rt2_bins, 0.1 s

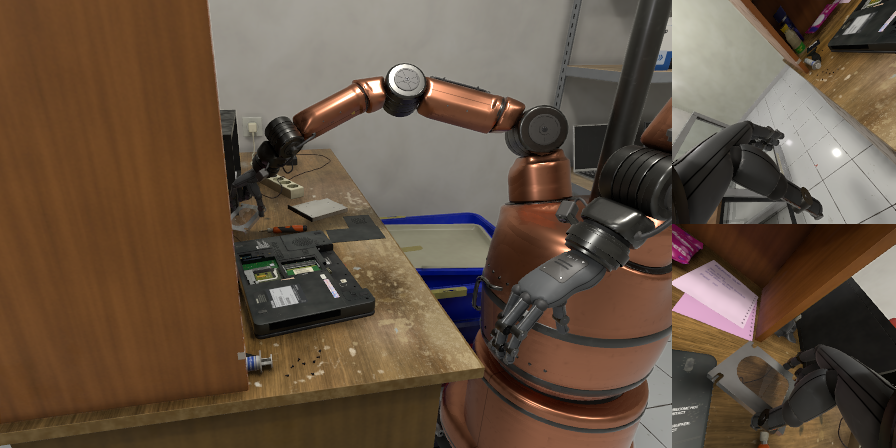R 683 -377 86, 1 -1 -100, 74 -67 1, 46, tips 13 -1 105, 13 78 105, 6 38 52, -9 37 47. L 438 301 147, -1 0 -100, -100 0 1, 81, tips 13 10 103, 18 -89 104, 3 -89 105, -11 -90 102. Camera 803 627 483, -30 -86 -40, -94 33 0

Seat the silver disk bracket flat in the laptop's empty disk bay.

0 128 142 129 130 127 142 157 128 128 128 128 128 128 128 128 128 128 128 128 128 128 128 128 128 128 0 128 128 128 128 128 128 128 128 128 128 128 128
